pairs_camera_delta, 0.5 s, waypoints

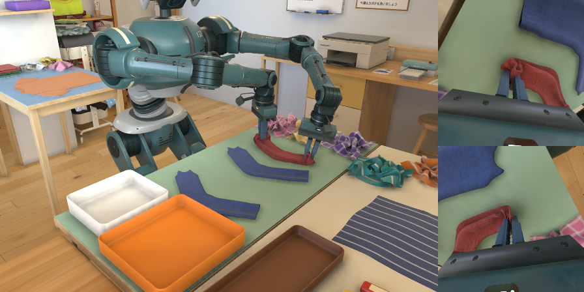R 155 -39 1323, 0 89 45, -30 -43 85, 6. L 294 35 1213, -18 89 42, -95 -27 15, 9. Base. Camera 565, -1 -91 -42

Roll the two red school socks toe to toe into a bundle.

R: position x=+6 y=-14 z=-28 rotation rx=+7.0 ry=-1.0 rz=+2.2 grip=-6 | L: position x=+3 y=-2 z=-1 rotation rx=-1.0 ry=-4.0 rz=+8.9 grip=-3 | base forward=+0 left=+0 turn_left=+0.0
